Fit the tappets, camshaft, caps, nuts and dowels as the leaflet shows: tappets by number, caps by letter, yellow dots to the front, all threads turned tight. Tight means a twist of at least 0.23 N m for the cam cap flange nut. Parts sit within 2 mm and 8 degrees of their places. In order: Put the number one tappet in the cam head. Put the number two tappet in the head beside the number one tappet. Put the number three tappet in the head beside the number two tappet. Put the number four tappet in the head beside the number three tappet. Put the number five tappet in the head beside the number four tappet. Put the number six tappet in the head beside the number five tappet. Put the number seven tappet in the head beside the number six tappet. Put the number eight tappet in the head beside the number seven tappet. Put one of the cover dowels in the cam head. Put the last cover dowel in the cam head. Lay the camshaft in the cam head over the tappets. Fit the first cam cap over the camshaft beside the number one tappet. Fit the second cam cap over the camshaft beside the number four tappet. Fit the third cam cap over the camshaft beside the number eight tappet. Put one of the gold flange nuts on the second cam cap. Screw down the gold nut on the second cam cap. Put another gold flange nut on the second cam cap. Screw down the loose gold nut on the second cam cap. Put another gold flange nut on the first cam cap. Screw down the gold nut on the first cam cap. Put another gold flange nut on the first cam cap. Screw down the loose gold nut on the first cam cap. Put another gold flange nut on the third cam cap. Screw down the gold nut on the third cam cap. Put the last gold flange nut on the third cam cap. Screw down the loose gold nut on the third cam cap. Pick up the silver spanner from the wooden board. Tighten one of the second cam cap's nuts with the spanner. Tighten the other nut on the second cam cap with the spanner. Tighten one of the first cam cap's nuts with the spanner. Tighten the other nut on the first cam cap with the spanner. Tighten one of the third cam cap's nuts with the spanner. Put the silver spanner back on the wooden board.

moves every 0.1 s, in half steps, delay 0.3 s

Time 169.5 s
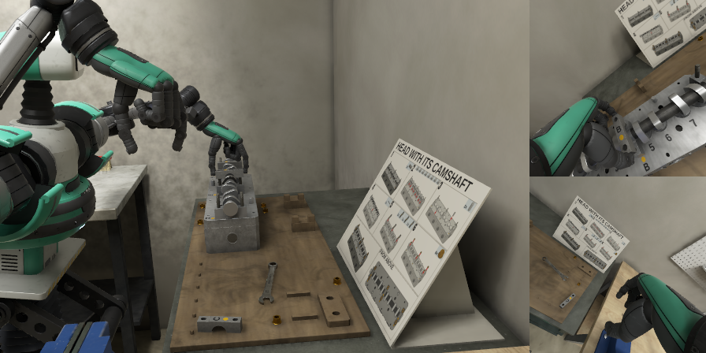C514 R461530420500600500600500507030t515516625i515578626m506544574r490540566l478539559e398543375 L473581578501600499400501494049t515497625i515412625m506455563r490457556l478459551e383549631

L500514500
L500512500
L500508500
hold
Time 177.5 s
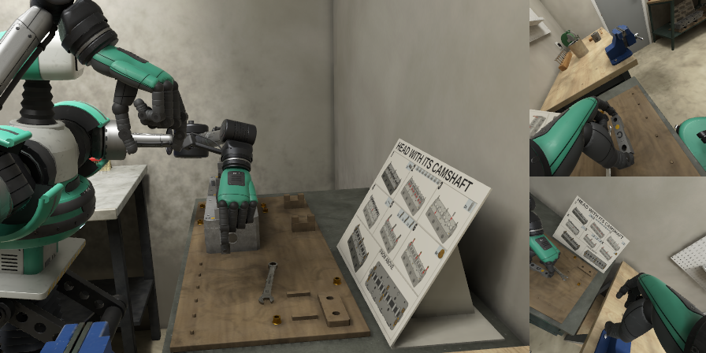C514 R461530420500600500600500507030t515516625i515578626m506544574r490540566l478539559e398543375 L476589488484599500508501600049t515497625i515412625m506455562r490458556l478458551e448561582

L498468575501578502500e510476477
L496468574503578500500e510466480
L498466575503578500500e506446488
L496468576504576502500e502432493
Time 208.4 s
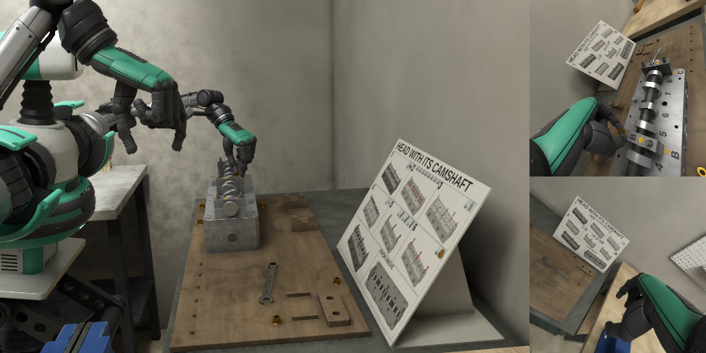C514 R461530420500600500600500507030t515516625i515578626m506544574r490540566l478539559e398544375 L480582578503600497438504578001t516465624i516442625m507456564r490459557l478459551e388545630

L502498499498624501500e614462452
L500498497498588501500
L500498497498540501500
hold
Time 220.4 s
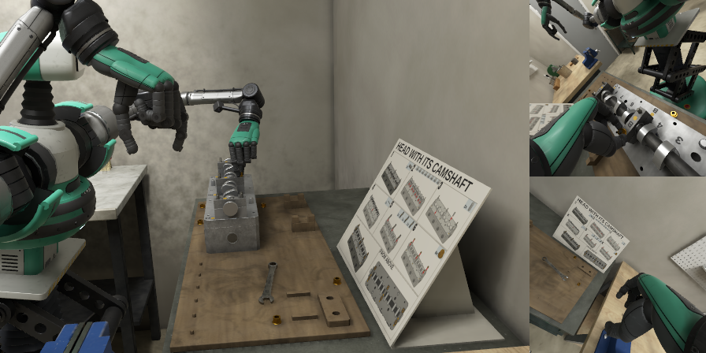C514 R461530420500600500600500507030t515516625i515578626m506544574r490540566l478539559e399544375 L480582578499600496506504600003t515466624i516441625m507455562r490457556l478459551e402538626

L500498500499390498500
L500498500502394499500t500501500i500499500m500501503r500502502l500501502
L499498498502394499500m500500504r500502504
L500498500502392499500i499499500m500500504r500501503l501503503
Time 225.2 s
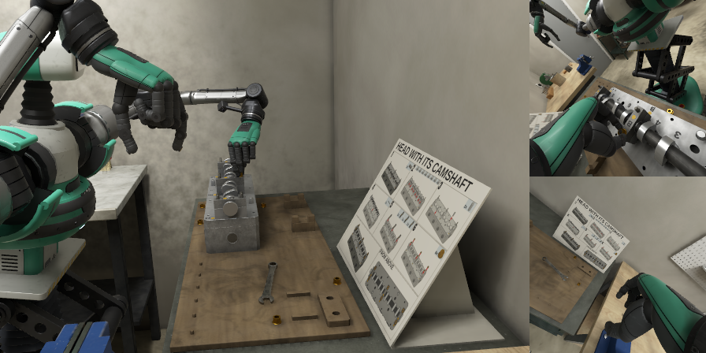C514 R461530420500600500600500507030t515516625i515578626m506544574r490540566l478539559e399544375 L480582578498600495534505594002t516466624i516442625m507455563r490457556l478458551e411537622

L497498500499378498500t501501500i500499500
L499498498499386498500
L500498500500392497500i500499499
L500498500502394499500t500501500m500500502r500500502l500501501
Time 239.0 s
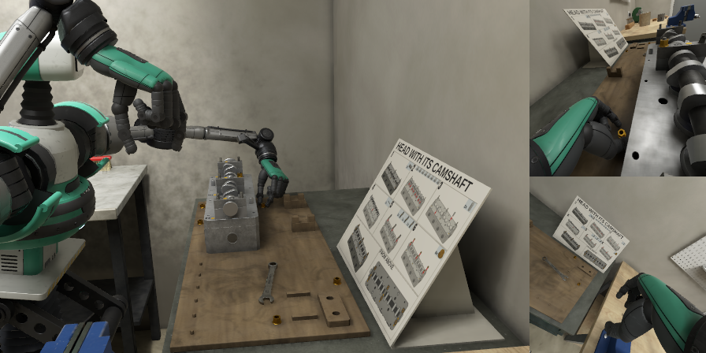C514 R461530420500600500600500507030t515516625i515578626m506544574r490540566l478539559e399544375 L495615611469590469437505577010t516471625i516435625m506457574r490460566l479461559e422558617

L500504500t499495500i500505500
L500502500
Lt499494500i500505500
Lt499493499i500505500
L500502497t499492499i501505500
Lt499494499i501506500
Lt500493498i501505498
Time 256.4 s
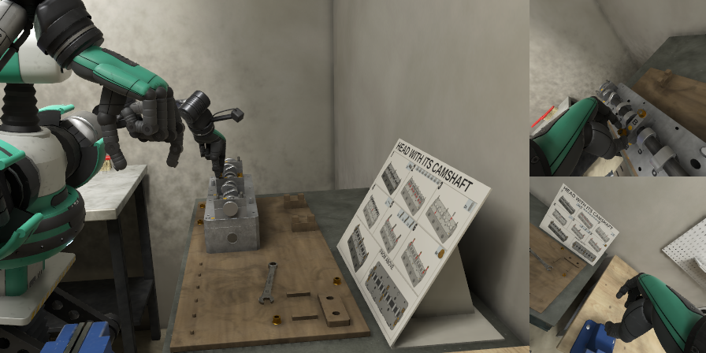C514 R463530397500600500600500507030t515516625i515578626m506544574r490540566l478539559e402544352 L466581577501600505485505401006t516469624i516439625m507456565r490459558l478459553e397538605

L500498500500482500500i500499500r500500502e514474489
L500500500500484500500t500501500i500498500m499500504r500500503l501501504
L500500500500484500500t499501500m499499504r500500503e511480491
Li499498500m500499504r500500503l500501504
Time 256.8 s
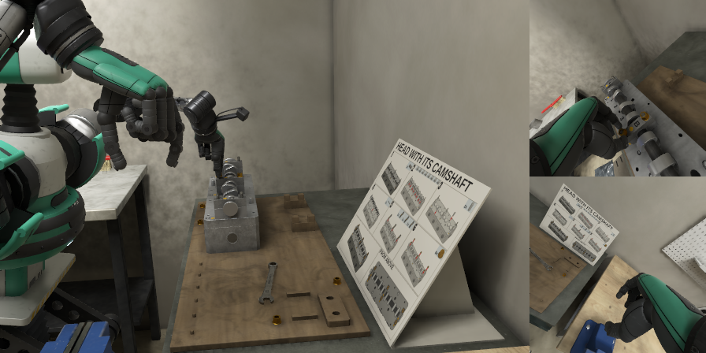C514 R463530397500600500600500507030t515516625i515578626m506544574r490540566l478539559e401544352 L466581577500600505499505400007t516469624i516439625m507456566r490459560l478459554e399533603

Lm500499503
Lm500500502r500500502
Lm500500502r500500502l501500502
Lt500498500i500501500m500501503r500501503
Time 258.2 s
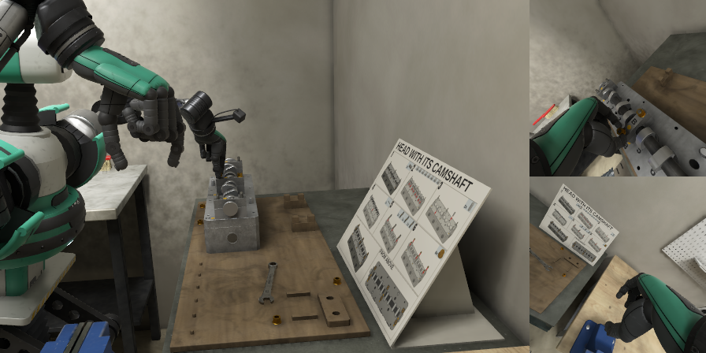C514 R464530397500600500600500507030t515516625i515578626m506544574r490540566l478539559e401544352 L466582577501600503463504407004t515466624i516439626m506457574r490460566l479461560e388545607

L498500501500626497500t499488496i502512496m500500497r500500497e423566476
L500500503500624497500m500500497r500500497l501499498
L501498502499626498500t498488496m500500497r500500497l500500498
L501498502499626498500e519492505
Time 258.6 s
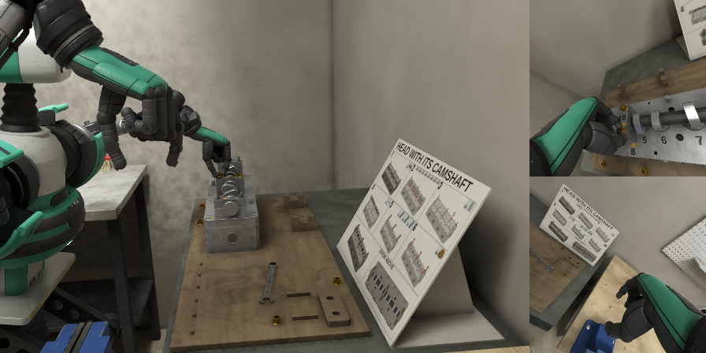C514 R463530397500600500600500507030t515516625i515578626m506544574r490540566l478539559e401544352 L466582577504600501405504470000t517464624i516441625m507456571r490460562l479461556e368565605

L501498502496628498500m500500497r500499497l500500498
L501498502496628498500
L503498500497628500500m500500497l500499498
L503498498499628498500m500500497r499499498
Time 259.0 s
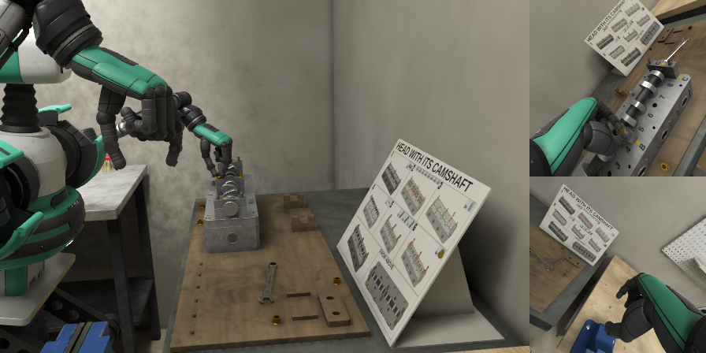C514 R463530397500600500600500507030t515516625i515578626m506544574r490540566l478539559e401544352 L465582577504600499415504553000t516464624i516441625m507456567r490460559l479461554e369563606

L503498498498628501500
L502498496498624501500
L504496495498584501500m500499499r500498499l500499499
L502496496498538501500
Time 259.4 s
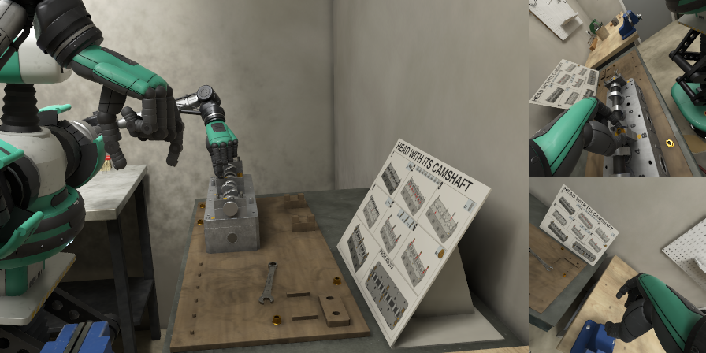C514 R463530397500600500600500507030t515516625i515578626m506544574r490540566l478539559e401544352 L465582577501600495487505599000t516464624i516441625m507456564r490459557l479460552e387547607

hold
hold
L500496497500452500500t499490497i502509497
L500494497500402500500t500496499i501503499
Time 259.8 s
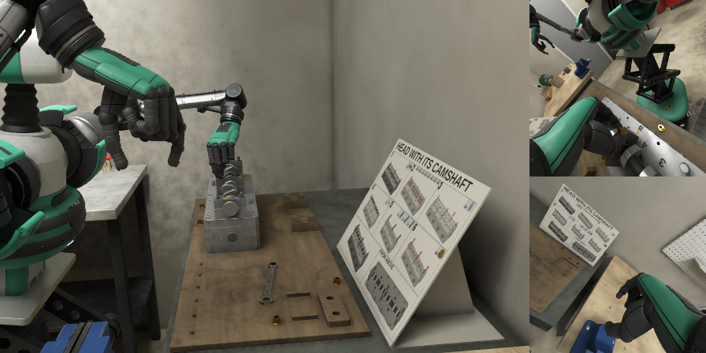C514 R463530397500600500600500507030t515516625i515578626m506544574r490540566l478539559e402544352 L466582577498600495535505593001t516465624i516442625m507455562r490457556l478459551e397541605

L498494497500374500500t500501500i499500500
L497494500500372500500i499499500e393584499
L499498498500372500500t501501500i499498500
L502500499499374498500i500498500e418574483
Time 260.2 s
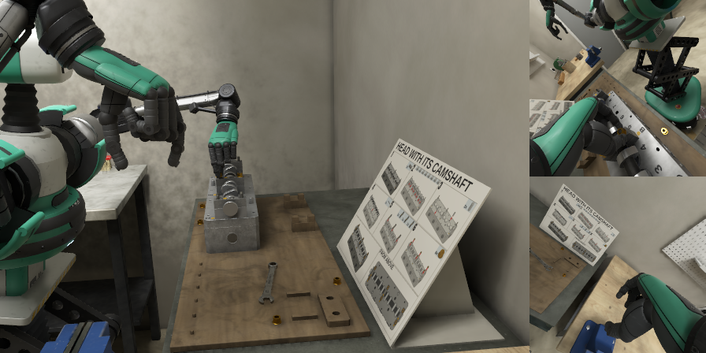C514 R463530397500600500600500507030t515516625i515578626m506544574r490540566l478539559e401544352 L466582577501600496482504598003t515467625i516441625m507455562r490457556l478459551e384549608

L499500498499376498500
L499498498499378498500i500499500e453530486
L499500498500378500500
L499500498501378502500i500501500e513482507
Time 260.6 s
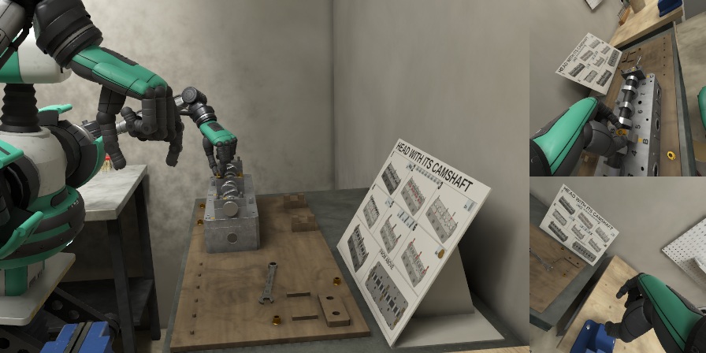C514 R463530397500600500600500507030t515516625i515578626m506544574r490540566l478539559e401544352 L466581577504600497418505558006t516468625i516439625m507455562r490457556l478459551e367563605

L500500497501378502500
L502500499501374502500
L503500500502372503500
L500500500504374502500t500501500i500499500m500500502r500501502l500501501
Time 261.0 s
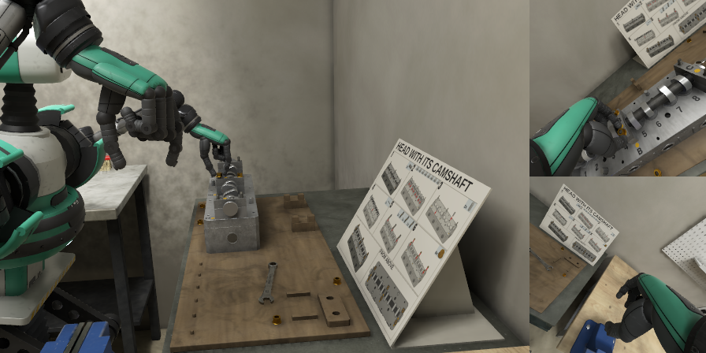C514 R463530397500600500600500507030t515516625i515578626m506544574r490540566l478539559e402544352 L465581577505600500403505477006t516468625i516438626m507455562r490457556l478459551e368561606

L500500500504394502500m500503504r500503503l501503503e614422490
L500500497502420503500m500503504r500503503
L500498500501438504500m500502504r500502503l501500505e564432478
L497502500501444504500m499498505r500500505l500499503e549420475
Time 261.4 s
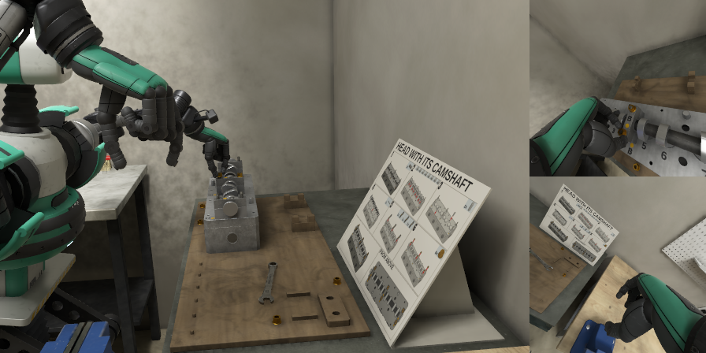C514 R463530397500600500600500507030t515516625i515578626m506544574r490540566l478539559e402544352 L466581577504600503454505411006t516468625i516438626m507455563r490458557l478459551e390545607

L498496504501450502500m499498504l500500502e533424474
L498498501501470502500t499501500m500499504r500499503l500500502
Lr500500502
Lm500500502r500500502
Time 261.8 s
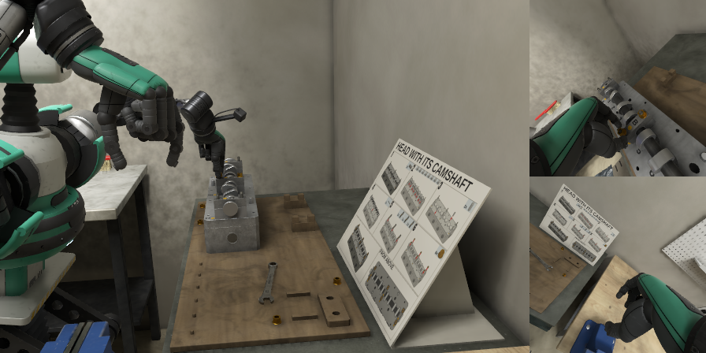C514 R463530397500600500600500507030t515516625i515578626m506544574r490540566l478539559e401544352 L466581577501600504497504400006t516468625i516437626m506457569r490460562l478460556e400531603

Lm500500502r500500502l500500502
Lt500495500i500505500l501500502
L500500500t500494500
L500502500t500494500i500506500
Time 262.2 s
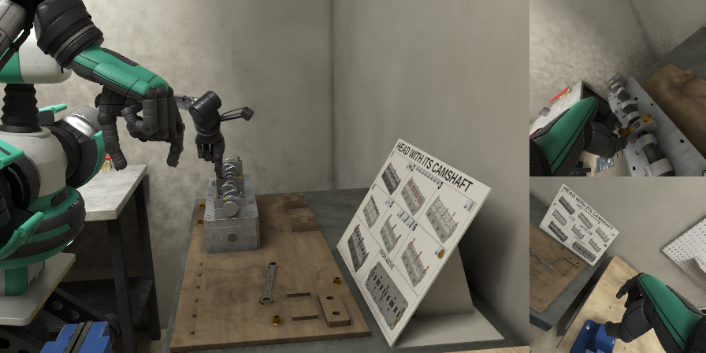C514 R463530397500600500600500507030t515516625i515578626m506544574r490540566l478539559e401544352 L465581577500600505505505400007t515469625i516437626m506457572r490460565l478461558e401530602

Lt500498499i500503499
L500504500500520500500t501494498i501507498m500500499r500500499l500500499
L500504500498564501500t501489496i502512496m500500497r500500497l500500497e448562528
L500502500498606501500t501487496i502514495
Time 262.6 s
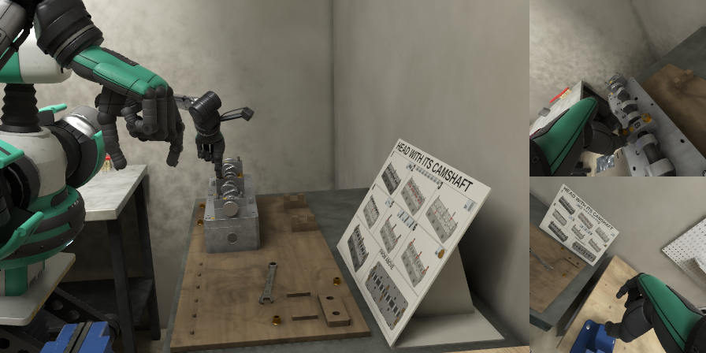C514 R463530397500600500600500507030t515516625i515578626m506544574r490540566l478539559e401544352 L465581577500600505505505400002t515466625i516441626m507457574r490459566l479461560e401530602

L498502501499624498500m500500497r500500497l501500497
L498500501500628497500m500500497r500500497e375628509
L498500501500628497500m500500497r500500497l501499498
L498502501502628499500t502489496m500500497r500500497l500500498
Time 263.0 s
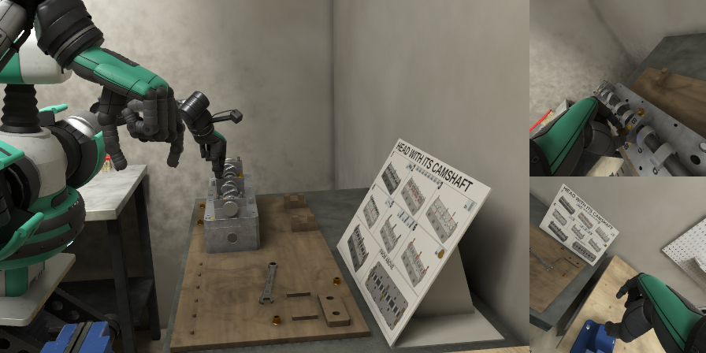C514 R463530397500600500600500507030t515516625i515578626m506544574r490540566l478539559e402544352 L466582577501600504456504410000t515464624i516441626m507457571r490459563l479461557e386547607

L500500500500626497500
L500500500499622498500m500500497r500499497l500500498
L500500500498622497500e499514496
L500500500497622500500m500500497l500499498
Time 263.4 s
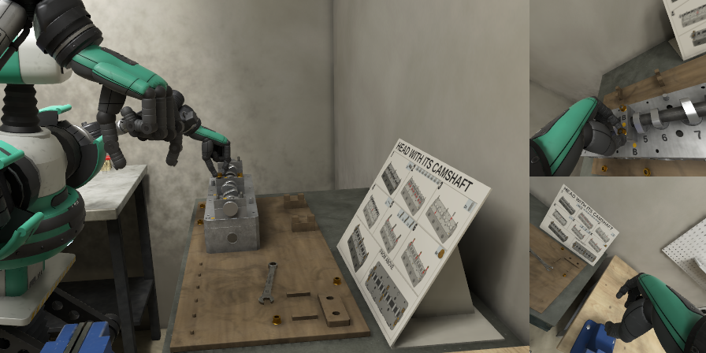C514 R463530397500600500600500507030t515516625i515578626m506544574r490540566l478539559e402544352 L466582577504600501401504487000t515464624i516442626m507456567r490460559l479460554e367564605

L500500500499624498500m500499498r499499498
L500500500499626498500
L502500499499628498500
L502500499498628501500m500499499r500499499l500499499
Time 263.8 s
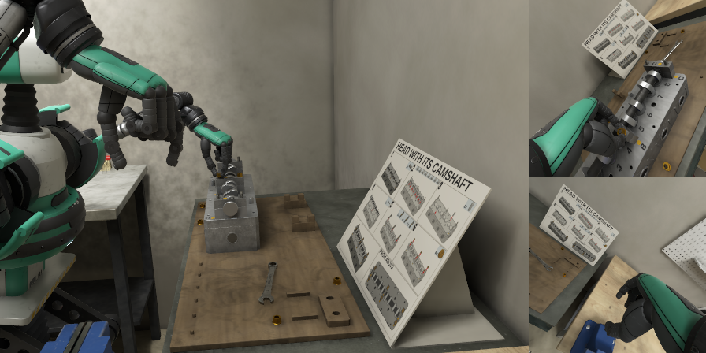C514 R463530397500600500600500507030t515516625i515578626m506544574r490540566l478539559e402544352 L466582577503600497425504566001t515464624i516442626m507456564r490459557l479459552e370562606

L500498497498626501500
L500498497497616500500
L500498497499574498500
hold
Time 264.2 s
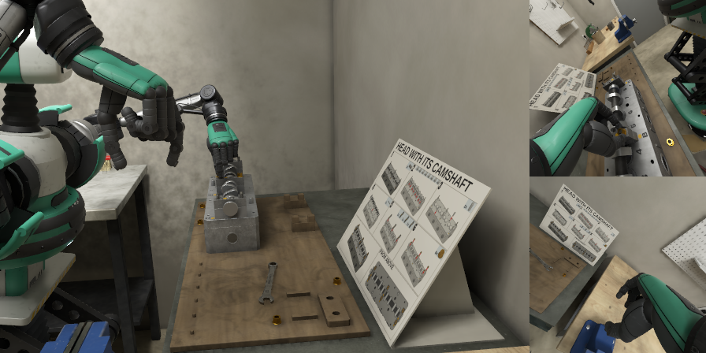C514 R463530397500600500600500507030t515516625i515578626m506544574r490540566l478539559e402544352 L466582577500600495493505600001t515465624i516442626m507455563r490458556l478459551e389545607

hold
hold
L499498498500450500500t500491497i501508497
L497496500500402500500t500497499i500502499
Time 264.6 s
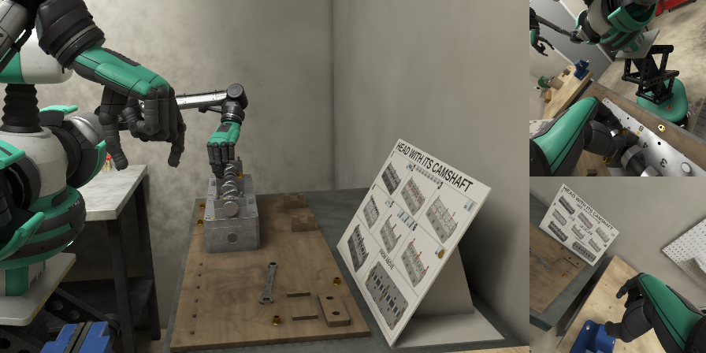C514 R464530397500600500600500507030t515516625i515578626m506544574r490540566l478539559e402544352 L466582577498600495536506593002t516466624i516443625m507454563r490457556l478458551e397541605

L496496501500374500500t500501500i500499500
L496496501500372500500t501501500i500498500e393582499
L500498500502372499500t502502500i500498500
L502498499500374497500t501502500i500499500e418574483
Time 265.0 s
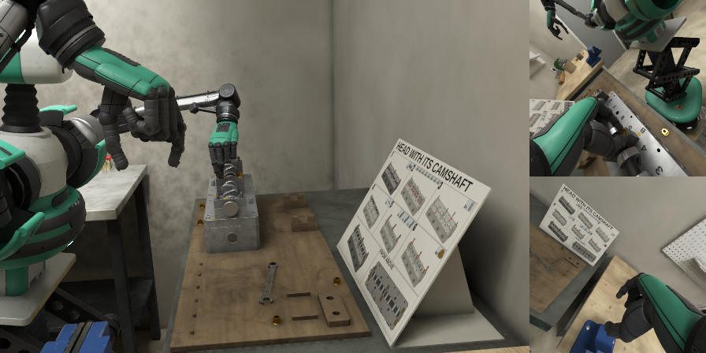C514 R463530397500600500600500507030t515516625i515578626m506544574r490540566l478539559e402544352 L466582577500600495482505598004t514467624i516442625m507454563r490457555l478458551e384549608

L500500500499376498500i499499500
L500498500499378498500e453532486
L499498498502378499500i500498500m500502504r500500503l500502504
L499498498503378500500m500501504r500501504l500501503e511482507
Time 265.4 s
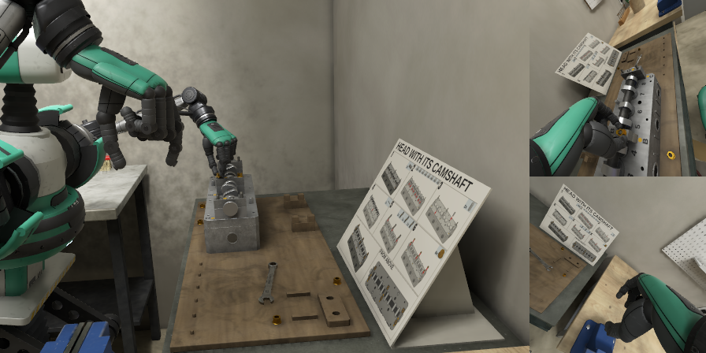C514 R463530397500600500600500507030t515516625i515578626m506544574r490540566l478539559e402544352 L466581577504600497419505558007t516469624i516439626m507454563r490457555l478458551e367563605

L500502497501376502500i500499500m499501507r500502507l501502505
L503500500501374502500l501501504
L503498500503372500500m500500505r500501504
L502498499503374500500m500500502r500500502l500500502
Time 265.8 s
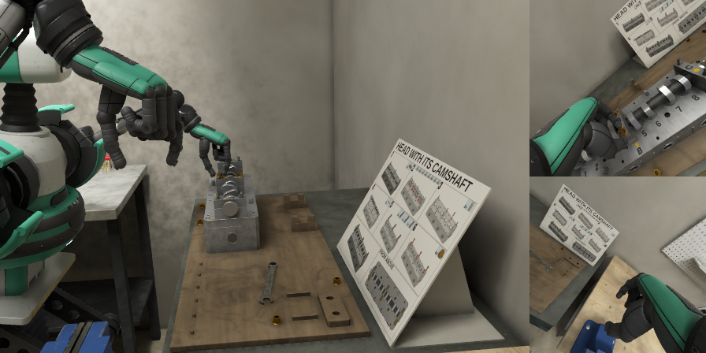C514 R463530397500600500600500507030t515516625i515578626m506544574r490540566l478539559e402544352 L465581577505600500403505477008t516469624i516437626m507456566r490458559l478460554e368561606

L502498499504394502500m500500502r500500502l500500502
Re500502500 L500500500504422502500m500500502r500500502e587438485
L500500500502440503500e558430480
Re494496499 L498498501502444503500m500500502e546424474
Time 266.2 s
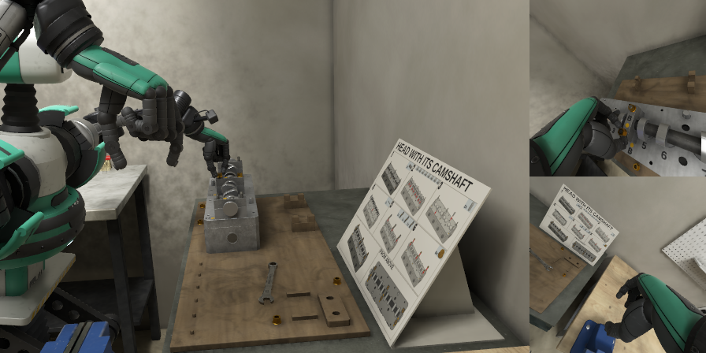C514 R463530397500600500600500507030t515516625i515578626m506544574r490540566l478539559e402544352 L466581577504600503455504411008t516469624i515437626m506456572r490460564l478461558e390545607

L498498501501450502500e539432475
L500498500501470502500
hold
hold
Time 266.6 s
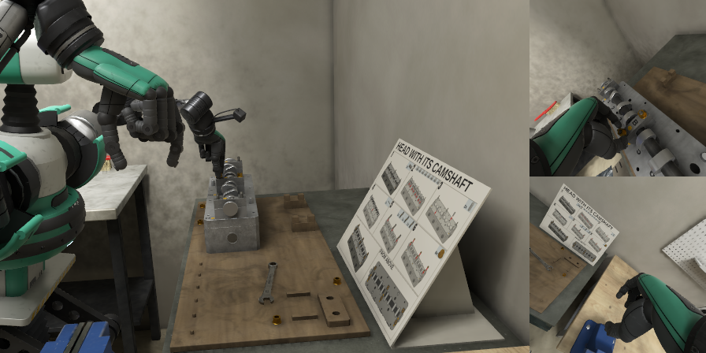C514 R463530397500600500600500507030t515516625i515578626m506544574r490540566l478539559e401544352 L466581577501600505496505400008t516469624i515437626m506457574r490460566l478461559e400532603

Lt499500500i500502500
L500502500498500501500t499496500i500506500
hold
L500502500500508500500t500496500i501506500
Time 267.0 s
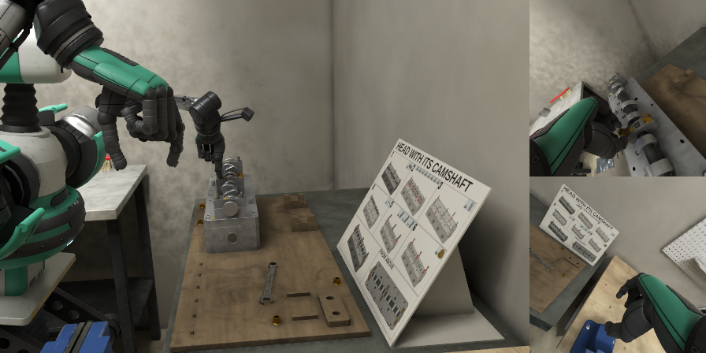C514 R463530397500600500600500507030t515516625i515578626m506544574r490540566l478539559e401544352 L466581577500600505505505400007t516469624i515437626m506457574r490460566l478461559e401530602

L499502498500550500500i500501499e462550522
L499502498497596500500t501496499i501507498m500500499
L497502502499622498500t501492497i502512496m500500497r500500497l501500498
L497500502500628497500t501489496i503516495
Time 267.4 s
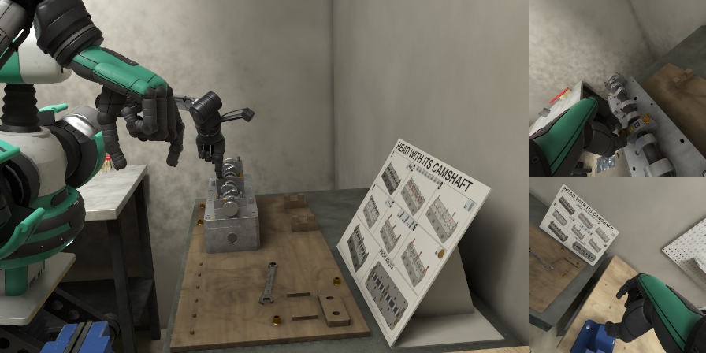C514 R464530397500600500600500507030t515516625i515578626m506544574r490540566l478539559e401544352 L466582577500600505500505400003t515466624i516441627m506457574r490460566l478461559e399534604

L497500500502628499500t501488496m500500497r500500497l501499497
L499500498500628500500t500488496m500500497r500500497
L499500498499626498500m500500497l500500498e422562477
L500498500498624497500m500500497r500500497l500500498
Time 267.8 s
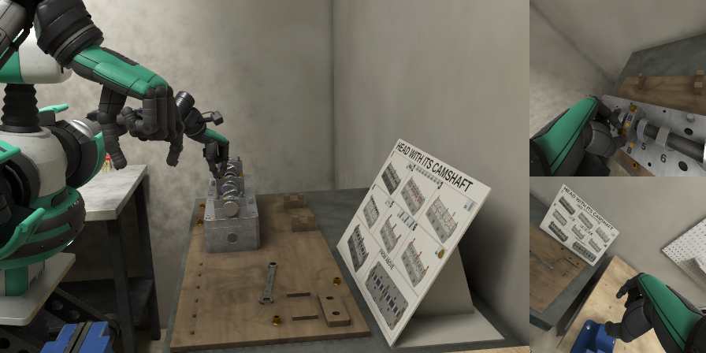C514 R463530397500600500600500507030t515516625i515578626m506544574r490540566l478539559e401544352 L466582577503600503426504432001t516465624i516442626m506456572r490460563l479461557e376558607

L500498500498622497500
L500498500498622497500t502489497m500500497r500499497l500499498e514494505
L500498500499624498500
L500498500497626500500m500500497r500499498l500499498
